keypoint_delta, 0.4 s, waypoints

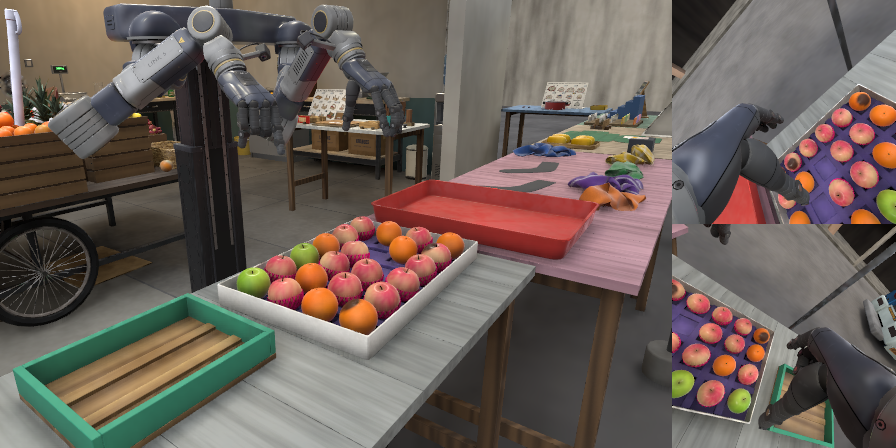R -144 139 897, 0 100 0, 72 0 -69, 72, tips 15 -12 123, 16 106 124, 6 43 75, -10 40 66, -21 39 60. L 61 119 983, 0 100 0, -70 0 72, 96, tips 15 12 123, 21 -106 124, 4 -106 125, -13 -107 122, -28 -104 102. Base. Camera 1257, 0 31 95, 100 1 0

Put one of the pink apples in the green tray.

R498500501501499499501499499t500500500i500500500m500500500r500500500l500500501 L498499501501501499501500499 B518506471
